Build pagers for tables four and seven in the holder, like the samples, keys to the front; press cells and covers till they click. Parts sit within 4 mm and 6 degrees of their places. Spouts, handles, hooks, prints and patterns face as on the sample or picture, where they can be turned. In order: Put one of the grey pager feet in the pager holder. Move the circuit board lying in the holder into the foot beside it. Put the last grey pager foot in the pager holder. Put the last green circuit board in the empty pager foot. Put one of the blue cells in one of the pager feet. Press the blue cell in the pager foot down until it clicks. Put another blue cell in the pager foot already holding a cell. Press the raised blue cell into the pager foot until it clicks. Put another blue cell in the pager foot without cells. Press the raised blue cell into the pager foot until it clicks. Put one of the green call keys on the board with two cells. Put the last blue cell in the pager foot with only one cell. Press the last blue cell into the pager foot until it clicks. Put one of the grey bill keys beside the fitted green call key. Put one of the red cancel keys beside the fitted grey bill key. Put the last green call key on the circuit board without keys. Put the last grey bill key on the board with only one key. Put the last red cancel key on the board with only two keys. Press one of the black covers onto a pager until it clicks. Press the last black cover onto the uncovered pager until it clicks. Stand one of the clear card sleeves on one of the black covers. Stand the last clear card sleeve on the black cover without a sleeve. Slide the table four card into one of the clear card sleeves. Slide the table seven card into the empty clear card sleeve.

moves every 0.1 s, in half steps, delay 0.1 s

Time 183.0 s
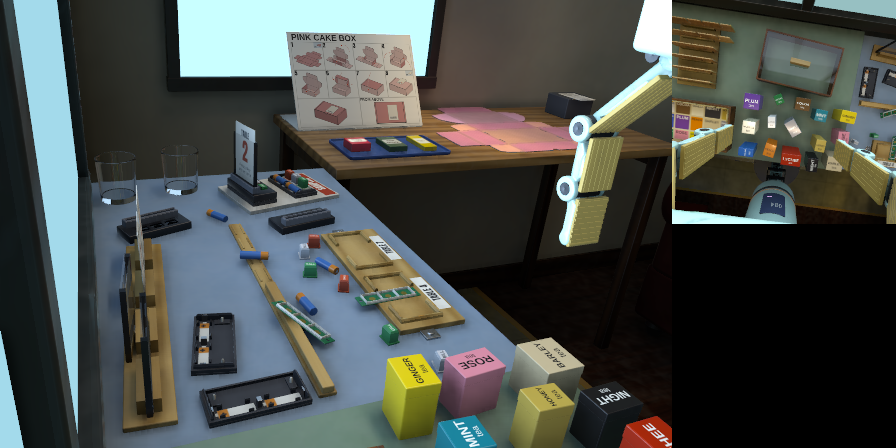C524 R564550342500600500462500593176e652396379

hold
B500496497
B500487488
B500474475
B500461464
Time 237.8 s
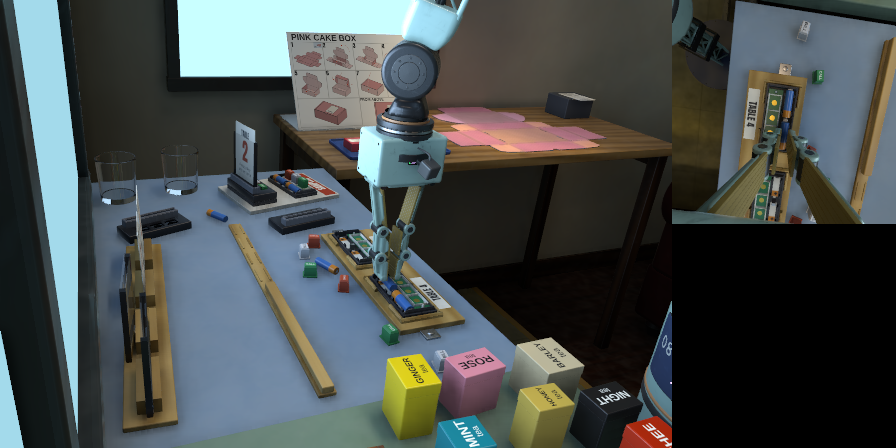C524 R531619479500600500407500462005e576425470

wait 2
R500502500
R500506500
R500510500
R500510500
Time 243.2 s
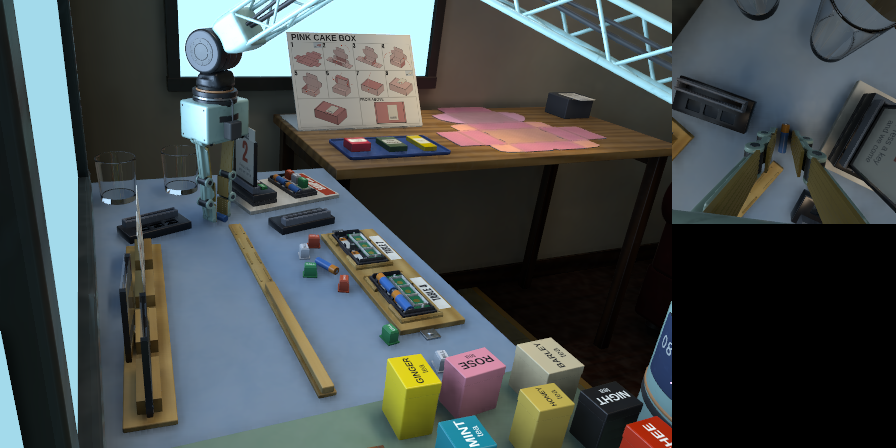C524 R442627550500600500559500581027e539488509

hold
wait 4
R500488500
R502474499
R510454494500502500500
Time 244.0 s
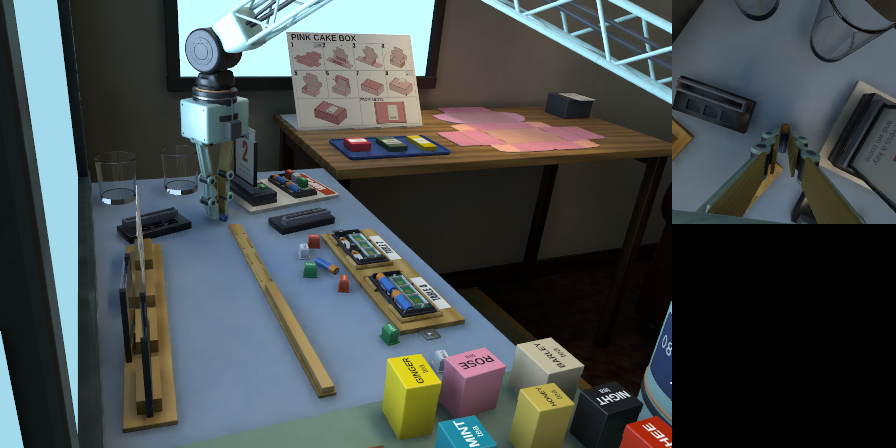C524 R442626550500600500559500581014e539487509

R526448485500506500500
R555460471500512500500
R579480456499516498500
R598494445499520498500
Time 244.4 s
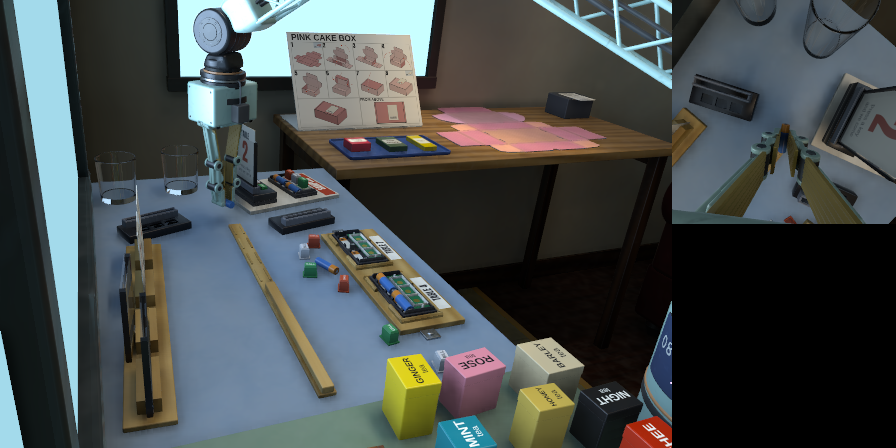C524 R447617548499600500561500579014e544475506

R605500439499522498500
R611500436498522497500
R612502437497524495500
R612502437497524495500
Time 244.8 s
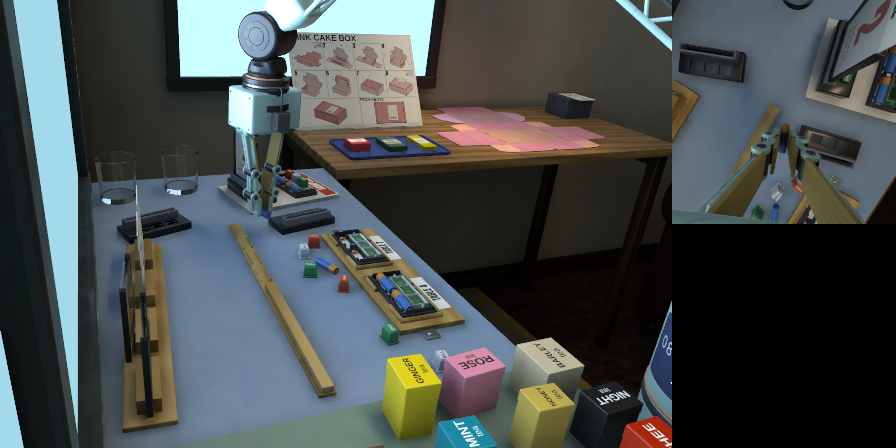C524 R471617534498600501574501567014e556454499

R610504438497522495500
R609506437497522495500
R610504438496524493500
R606504440497522495500
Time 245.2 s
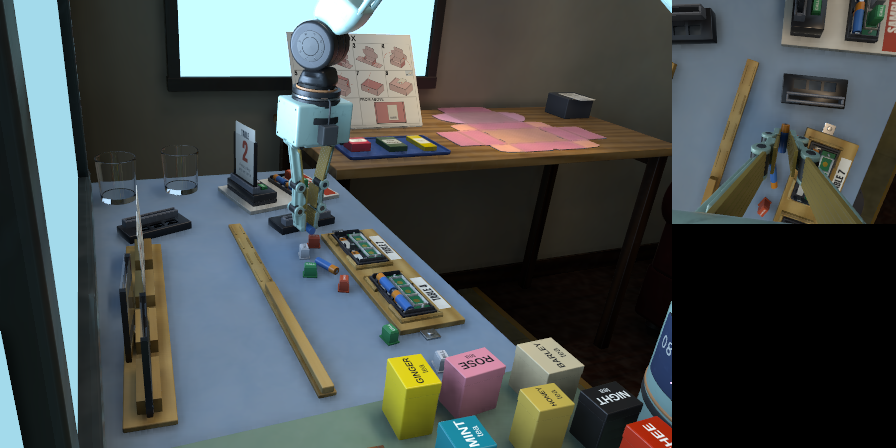C524 R496617520497600501585502553014e566440493

R596506446497520495500
R574504457499516494500
R547504473499510494500
R522504487496504493500
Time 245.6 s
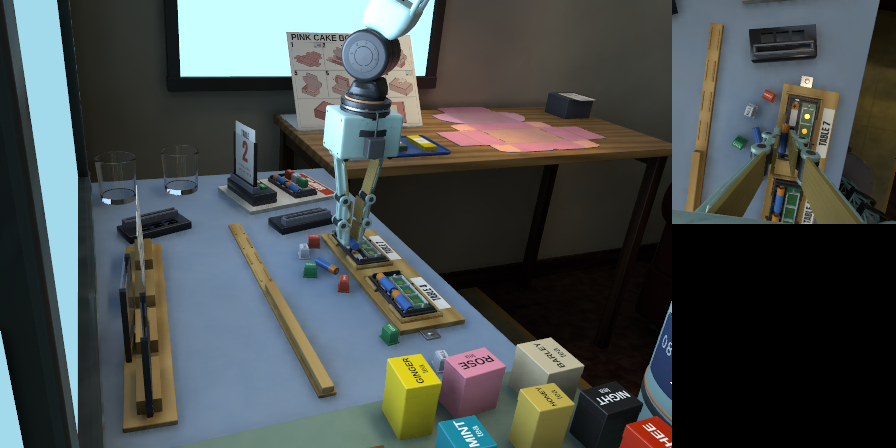C524 R516618509497600501592502539014e574431487

R505502497
R500502500498500497500
hold
R498500501499500498500
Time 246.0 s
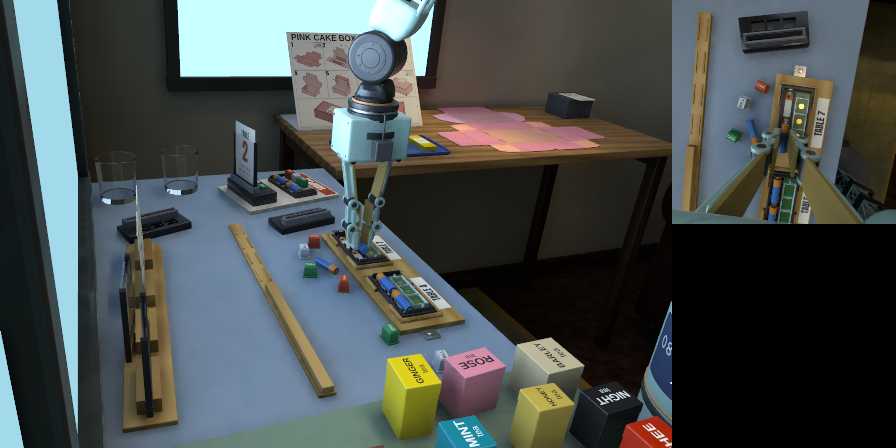C524 R520619507500600500593500537014e574431487

hold
hold
hold
R500506500
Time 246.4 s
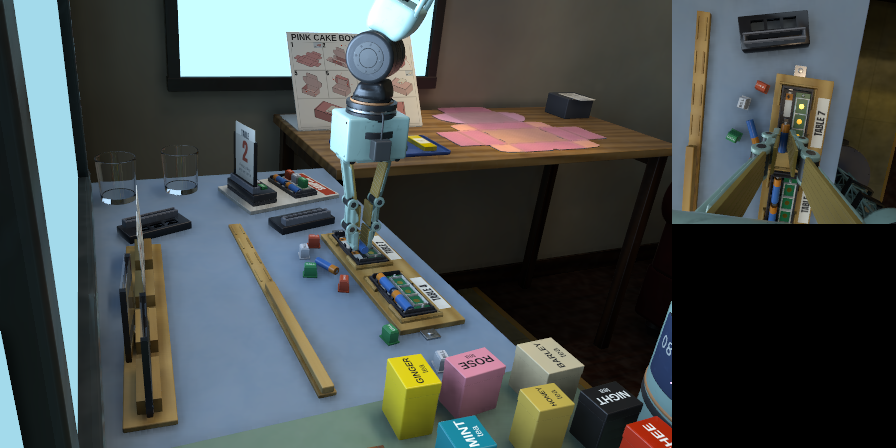C524 R519618507501600500593500537014e574431487

R500512500
R500512500
R500510500
R500508500
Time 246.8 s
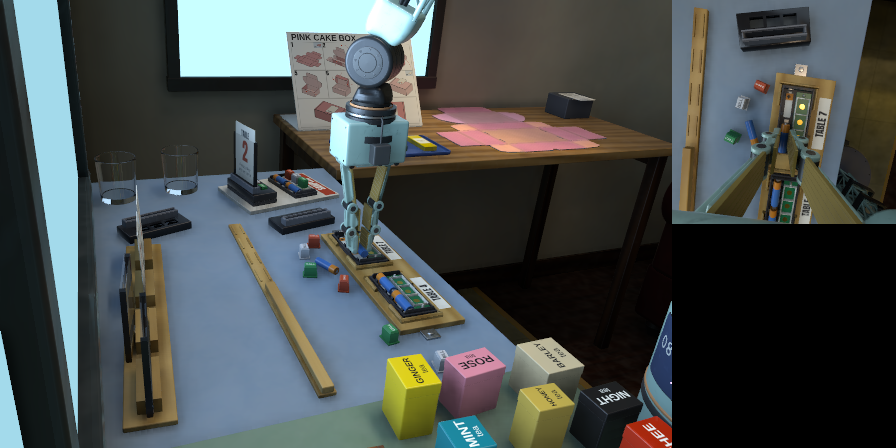C524 R519621507501600500593500537014e572432488

R500506500
hold
R500502500501500502500
hold
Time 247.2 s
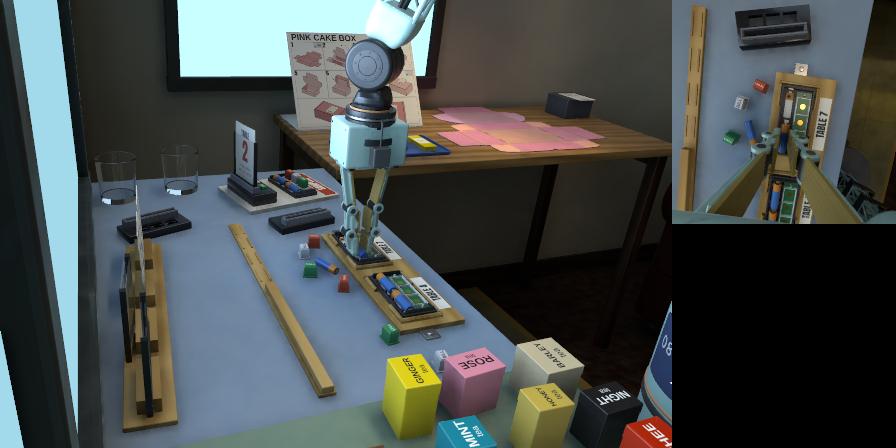C524 R519622507500600500593500537014e571433488

R500500500
hold
R500500500500500500506
hold
hold
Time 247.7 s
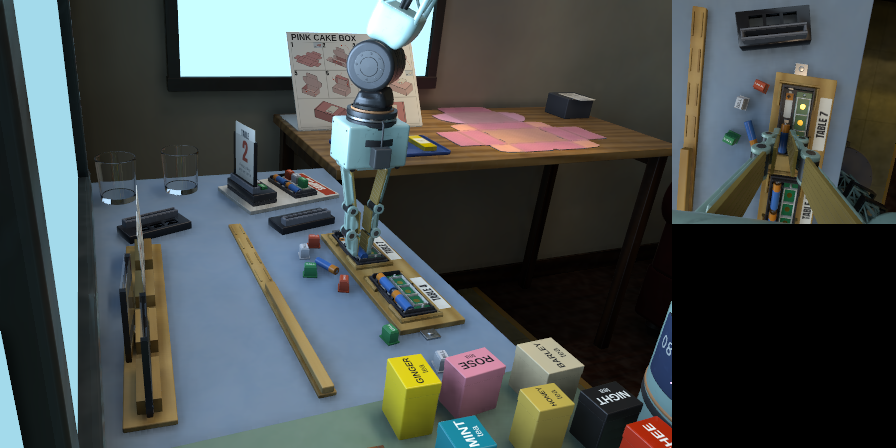C524 R519622507500600500593500537014e572433488

hold
R500498500
R500488500
R500478500500500500486
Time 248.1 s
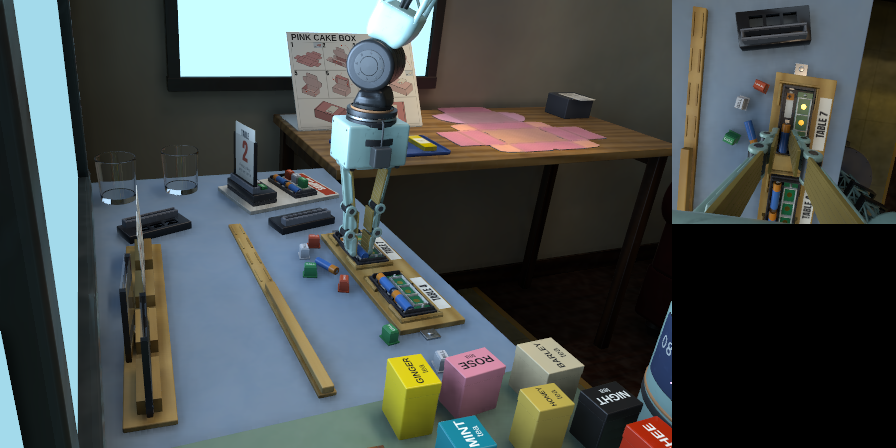C524 R520621507500600500593500537021e572433488

R500484500
hold
hold
hold
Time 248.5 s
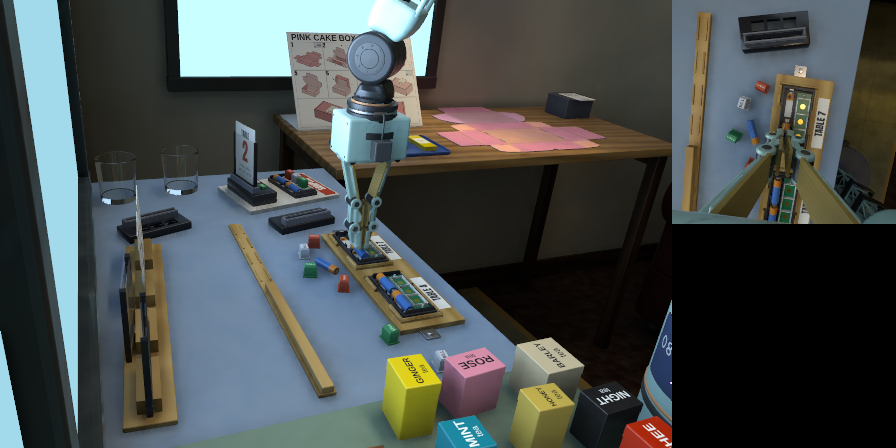C524 R519619507500600500593500537003e574431487

R500504500
R500508500
R500510500
R500510500
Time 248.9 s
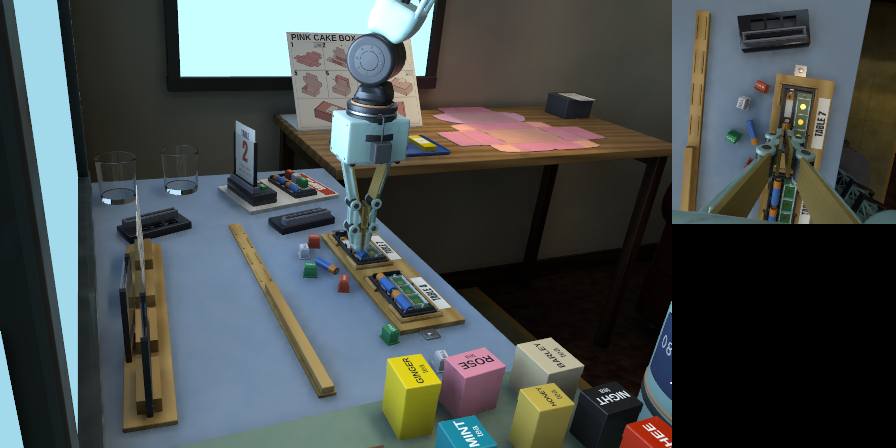C524 R519620507500600500593500537003e573432487

R500512500
R500514500
R500512500
R500516500
